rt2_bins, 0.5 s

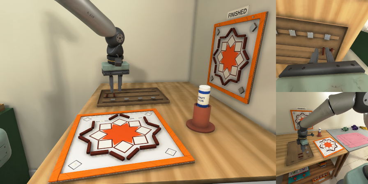R 425 461 833, -4 14 -99, -96 -30 0, 24. Base. Camera 492 -230 1024, 5 96 -29, 100 -5 -1

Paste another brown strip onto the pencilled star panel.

0 120 146 120 131 130 97 199 128 128 128
